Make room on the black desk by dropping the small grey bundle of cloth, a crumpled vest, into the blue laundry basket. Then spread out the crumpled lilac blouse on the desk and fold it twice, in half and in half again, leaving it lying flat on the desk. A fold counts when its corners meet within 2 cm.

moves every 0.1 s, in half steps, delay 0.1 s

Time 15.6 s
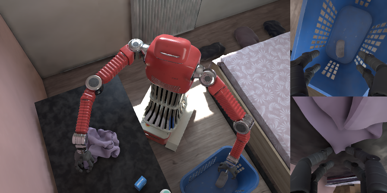C562 R416901333500588452600500499027t518480647i518523646m482519647r482481647e430838442 L662998348507598479417518553086t518551646i518449646m482449646r482551646e656866394

Rt500505500m500494500r500506500 L499428504487482510500t500495500i500511500m500511500r500488500e562446540
Rt500505500i500495500m500494500r500506500 L492422501487480512500t500494500i500505500m500505500r500495500e556446543
Rt500505500i500495500m500494500r500506500 L484412500490478515500t500493500i500505500m500505500r500495500
Rt500505500i500495500m500494500r500506500 L474406501495478521500t500492500i500504500m500505500r500496500
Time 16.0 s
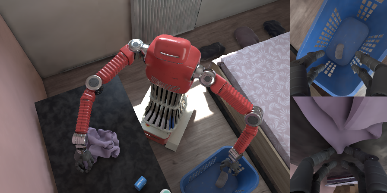C562 R416901333500588452600500499017t518486647i518520647m482511647r482489647e430838442 L660979348503596471408514537067t518543646i518460646m482460646r482540646e671851403

Rt500506500i500495500m500494500r500506500 L462406503502480528500t500499500m500504500
Rt500506500i500495500m500494500r500506500 L454408502506482531500t500491499i500516498m500515498r500484498
Rt501506499i500495500m500494499r500506499 L452410502508482531500t500498500i500501500m500501500r500499500
Rt501506500i500495500m500493499r500507499 L452412502508482531500t500494499i500506499m500506499r500494499
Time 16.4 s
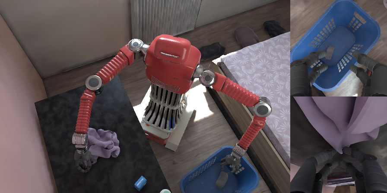C562 R416901333499588452600500499009t518492647i518517647m482507648r482493648e430838442 L652962349489595472403495524051t518536646i518469646m482469646r482531646e677841410

Rt500506500i500495500 L452410502508482531500t500501501i500494501m500494501r500506501
Rt500505500i500495500 L450412502508482531500
Rt500504500i500495500 L450412502508482531500
Ri500494500 L450412502510482533500e515480538
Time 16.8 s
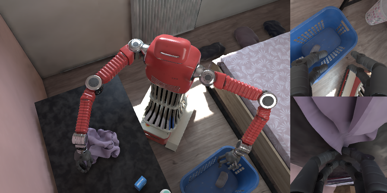C562 R416900334499588452600501499001t518497648i518514647m482506649r482494649e430838442 L639940350468592475405469508055t518536647i518465646m482465646r482535647e682831420

L452412504510482533500e513484537
Rt500505498i500494498m500491496r500509496 L452414502508482531500e513488539
Rt500515492i500480491m500476488r500524488 L452412502508482531500
Rt501524485i500468481m500464476r500536476 L450412502508482531500
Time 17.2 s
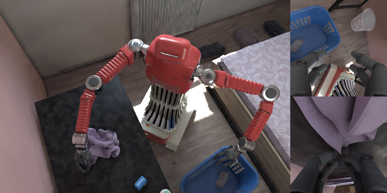C562 R416900334499588452600500499000t518497648i518513648m482506649r482494649e430838442 L630923350453585476413450494055t518536647i518465647m482464646r482535647e685829427

Rt501528481i500462476m500459470r500541470 L452412504508482531500
L454416504508482531500
Rm500460471r500540471 L458426503508484527500
Rt501527483 L466440502505488522500
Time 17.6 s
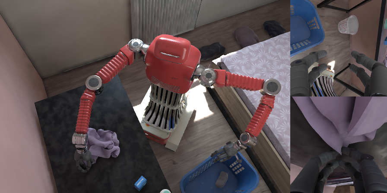C562 R416901333499588452600500499000t518498647i518513647m482505648r482495648e430838442 L618903351437573473431431478055t518536647i518465647m482464646r482535647e687826435

L476458501504492516500
L486474500503496510500
L494488501
hold
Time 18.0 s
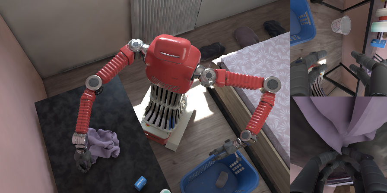C562 R416901333499588452600500499000t518498647i518513647m482505648r482495648e430838442 L614897351432568472437427474055t518536647i518465647m482464646r482535647e687825437

hold
hold
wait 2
L500500500
hold
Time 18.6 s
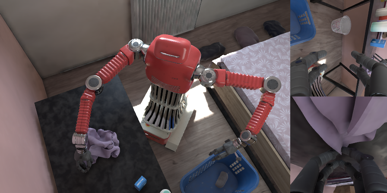C562 R416901333499588452600500499000t518498647i518513647m482505648r482495648e430838442 L614897351432568472437427474055t518536647i518465647m482464646r482535647e687826436

hold
hold
R498500502 L490492499502498502500
R498492502 L478484499507498505500
R501472504498500500500 L460470499513498508500
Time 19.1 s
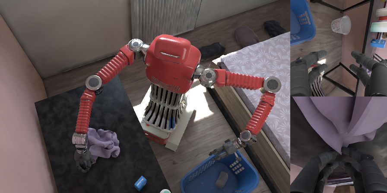C562 R416900334499588452600500499000t518498647i518513647m482505648r482495648e430838442 L613896351432568472438427472055t518536647i518465647m482464646r482535647e687826435

R507450507494500501500t501524485i500465480m500463475r500537475e477468521 L443458497520498512500
R514430516490502501500t500518490i500474487m500471483r500529483e462454537 L429448499524498513500
R519418526488502500500t500514493i500480491m500478488r500522488e454454552 L421442496528498515500
R526406533484500500500e453452559 L417440497528496516500
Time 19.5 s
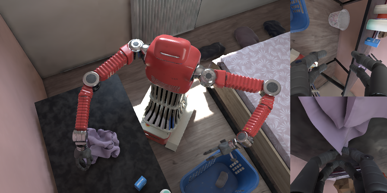C562 R418889336498585447600501498000t518498647i518513647m482505648r482495648e423830450 L599887351427565482445427460055t518536647i518465647m482464646r482535647e685827427

R531402536480500501500t501515492i500479490m500476486r500525486e456450564 L415440497529496518500
R535400540478500501500t501514493i500480492m500477488r500523488 L415440497529496518500
R535400540478500499500t501517491i500477489m500474485r500526485 L415440497530496516500
R535400540480500499500t500519489i500473486m500470482r500530482 L415440497530496516500
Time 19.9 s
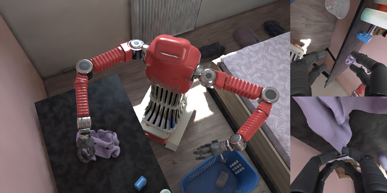C562 R424871342497577437600502498000t518498647i518513647m482505648r482495648e416822461 L583876350420559492454431444055t518536647i518465647m482464646r482535647e681830418

R535400540480502501500t500522487i500470484m500467479r500533479 L415442497528496516500
R535402538480502501500t501519489i500473486m500470482r500530482e486468548 L417450497528496516500
R533402538480500501500t501518490i500475488m500472484r500528484e488466548 L413456497530498516500
R533400538478500501500t501515492i500479490m500476487r500524487 L409468496530498512500
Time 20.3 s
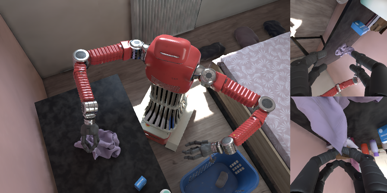C562 R432846351496564424600502496000t518498647i518513647m482505648r482495648e410813476 L561862350413549504464443426055t518536647i518465647m482464646r482535647e671836401

R531402536480500501500 L407482496532498510500e445516435
R526398531480500501500t500514493i500480491m500477488r500523488 L405490496534498510500
R526394529482500500500 L401496497534500510500
R521396525484500500500 L401502497533500508500
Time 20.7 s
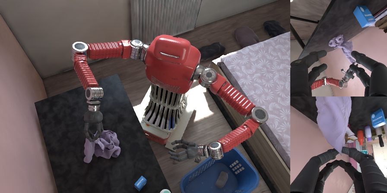C562 R438827357495553415600502496000t518498647i518513647m482505649r482495649e409809482 L542859349410541514468458415055t518536647i518465647m482464646r482535647e661839390

R519394522482502500500e506468517 L403500496535500508500
R517390522482502500500 L399498499535500508500
R517392520484500502500 L405498496533498508500
R518390518482500500500 L413500497529498506500
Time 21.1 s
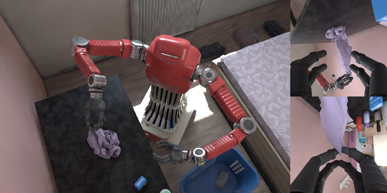C562 R443801363494540409600502494000t518498647i518513647m482505649r482495649e411801486 L518859349408530525469483406055t518536647i518465647m482464646r482535647e640846376

R519388520482500500500e511468507 L425498498525500507500
R517390520484502502500e513466506 L447496499519500506500
R519390522482502502500e515466504 L468496500510498503500
R519394520482500500500e515470504 L486500502504498501500
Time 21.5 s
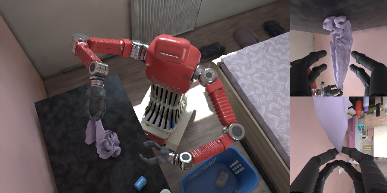C562 R446779366493530405600502494000t518498647i518513647m482505649r482495649e413796487 L504859348407522530469498405055t518536647i518465647m482464646r482535647e630849372

R517390520482500500500e518468500 L496496502
R517390520482502500500e520468497 L502496502500500500500
R517390520482502500500e522466497
R517390520482500500500e524464495
